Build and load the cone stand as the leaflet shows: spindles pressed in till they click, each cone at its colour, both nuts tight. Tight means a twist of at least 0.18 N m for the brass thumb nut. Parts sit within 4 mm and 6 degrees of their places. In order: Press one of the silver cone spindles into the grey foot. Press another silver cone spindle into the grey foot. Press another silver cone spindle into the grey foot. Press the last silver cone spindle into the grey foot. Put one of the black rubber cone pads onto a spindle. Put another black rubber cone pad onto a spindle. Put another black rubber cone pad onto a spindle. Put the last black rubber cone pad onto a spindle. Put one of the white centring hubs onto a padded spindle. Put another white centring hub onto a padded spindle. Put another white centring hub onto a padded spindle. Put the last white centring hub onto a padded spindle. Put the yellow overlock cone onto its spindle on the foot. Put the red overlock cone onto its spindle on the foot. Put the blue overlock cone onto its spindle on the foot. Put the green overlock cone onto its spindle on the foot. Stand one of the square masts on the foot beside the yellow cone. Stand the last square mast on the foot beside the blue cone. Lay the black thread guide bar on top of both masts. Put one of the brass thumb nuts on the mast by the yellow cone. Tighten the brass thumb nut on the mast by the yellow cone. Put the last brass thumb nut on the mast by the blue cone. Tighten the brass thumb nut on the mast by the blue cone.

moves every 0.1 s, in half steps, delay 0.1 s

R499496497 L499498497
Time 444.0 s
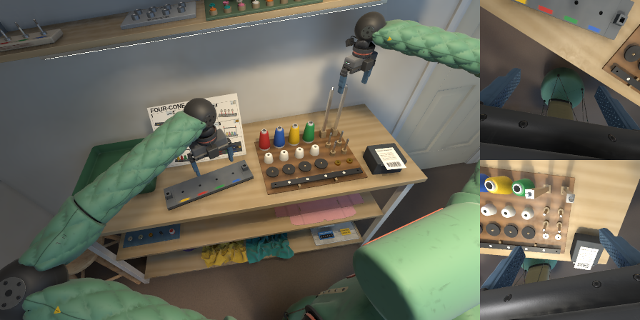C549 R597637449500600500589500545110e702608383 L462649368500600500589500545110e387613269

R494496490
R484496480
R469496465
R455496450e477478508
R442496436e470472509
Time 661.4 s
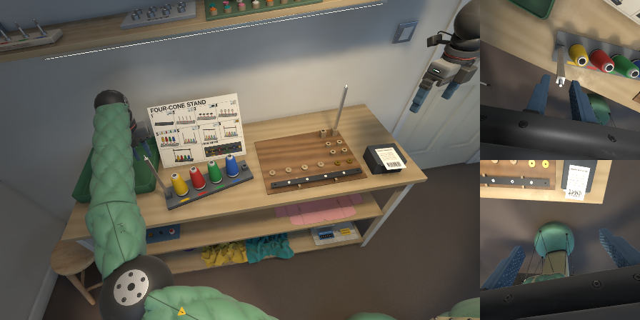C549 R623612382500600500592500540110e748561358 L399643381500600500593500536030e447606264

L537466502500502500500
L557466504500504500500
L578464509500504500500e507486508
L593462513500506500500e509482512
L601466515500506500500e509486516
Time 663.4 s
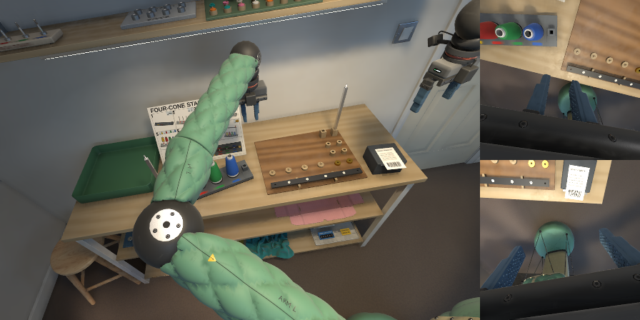C549 R624612383500600500592500540110e748561358 L501631407500600500599500516030e463591287

L600506535e545502568
L600508535e548502570
L596508533e549502568
L596506533e552502567
L596508533e556504568
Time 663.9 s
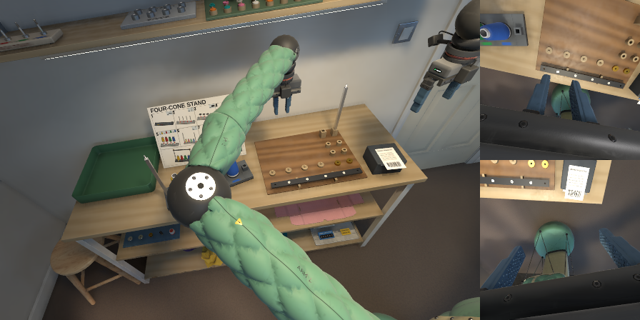C549 R624612383500600500592500540110e748561358 L528634417500600500599500514030e475589302

L597508535e561506568
L593508535e562508566
L595508534e565510568
L597508535e570512568
L594508536e573512566
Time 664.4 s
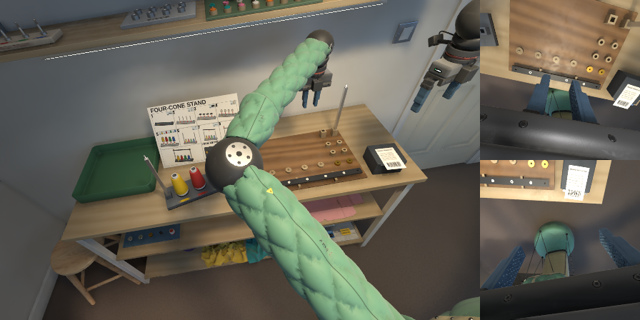C549 R624612383500600500592500540110e748561358 L556637427500600500599500514030e491589318

L595510539e581514568
L594508541e583518564
L590508543e588520565
L588508548e595522564
L583508557e604528564
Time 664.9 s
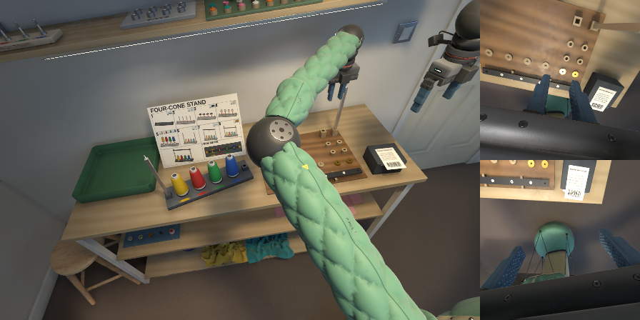C549 R624612383500600500592500540110e748561358 L582640440500600499599500514030e514590333

L572508565e612532562
L559506571
L541504571
L523502561
L506498547
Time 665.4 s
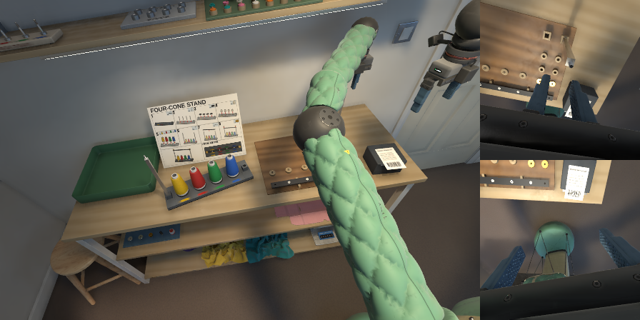C549 R624612383500600500592500540110e747561358 L597643459500600499599500514030e540597345

L500496530
L497496514
hold
hold
hold
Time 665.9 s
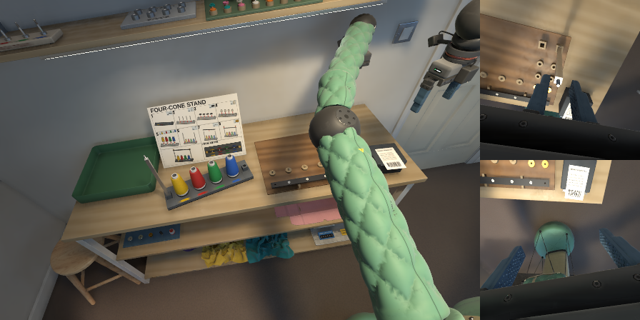C549 R624612383500600500592500540110e747560357 L598643464500600500599500514030e547599348

hold
hold
L497498496
L494498494
hold
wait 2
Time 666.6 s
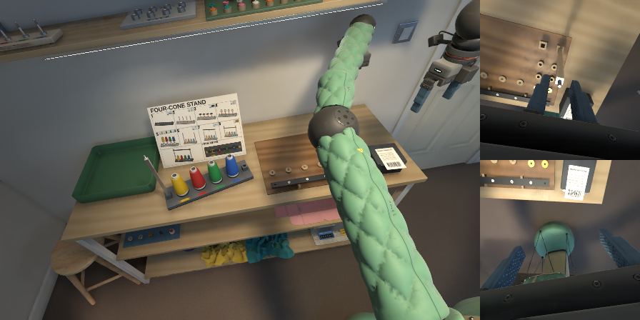C549 R624612383500600500592500540110e747561358 L597643464500600500599500514030e546599347

hold
L498508495
L498522492500502500500
L498538492e510528510
L498550495e511534513
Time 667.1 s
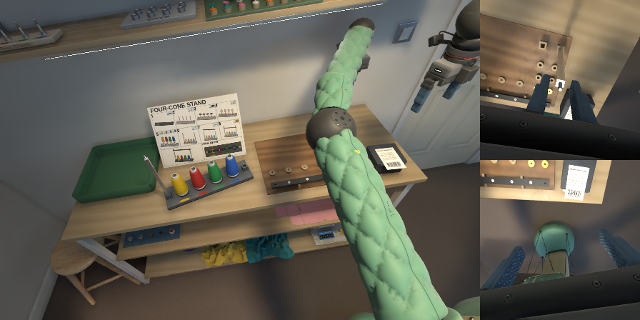C549 R624612383500600500592500540110e747561358 L597648464500600500599500513030e544601348

L500554496e511540513
L500550496e513542514
L500536496e517536514
L499520497
L500508496
